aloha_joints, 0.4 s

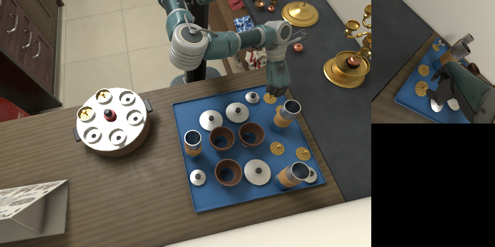R joints 89 13 -105 108 -131 87 -70, 491 88 69, -1 0 -100, 99 -15 -1, 13, tips 15 27 124, 16 66 125, 7 44 74, -10 41 67, -21 39 60. Torso joints 654. Base. Camera 825 -373 811, -41 12 -90, 37 93 -5
[1.556, 0.218, -1.827, 1.879, -2.281, 1.527, -1.226, 0.14, 0.015, 0.027, 0.124, 0.016, 0.066, 0.125, 0.007, 0.044, 0.074, -0.010, 0.041, 0.067, -0.021, 0.039, 0.060, 0.654, 0.000, 0.000, 0.000]

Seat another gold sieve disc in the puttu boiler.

[1.545, 0.214, -1.837, 1.876, -2.294, 1.523, -1.217, 0.14, 0.015, 0.026, 0.124, 0.015, 0.066, 0.125, 0.007, 0.044, 0.074, -0.010, 0.041, 0.067, -0.021, 0.039, 0.060, 0.654, 0.000, 0.000, 0.000]
